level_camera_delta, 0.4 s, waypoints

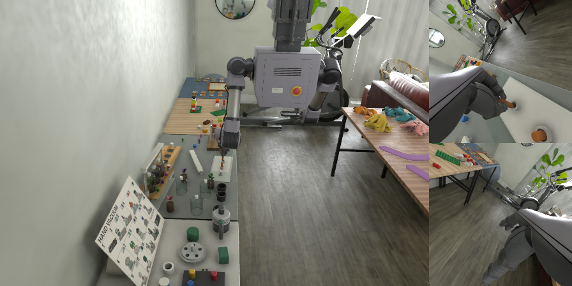R 619 889 2127, 0 100 0, 5 0 100, 96, tips 15 -12 123, 26 105 124, 5 106 125, -16 106 122, -40 102 103. L 70 1025 1804, -18 98 10, -45 0 -89, 4, tips 15 -37 124, 21 -56 125, 5 -54 125, -12 -42 56, -28 -40 51. Base. Camera 1092, 1 46 89, 100 -1 0

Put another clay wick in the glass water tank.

R500500500 L500507498498500490496t501488496i499507497m500506497r500500500l500500501
